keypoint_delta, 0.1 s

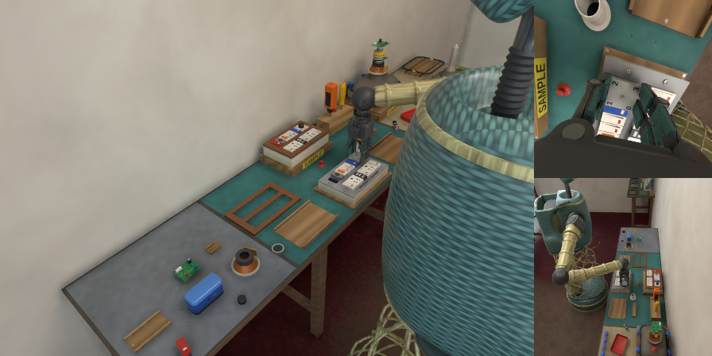R 299 856 1246, 0 100 2, 74 1 -68, 45. Camera 933, -3 61 79, 100 6 0

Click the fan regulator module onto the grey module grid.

R499512500508501493493500507
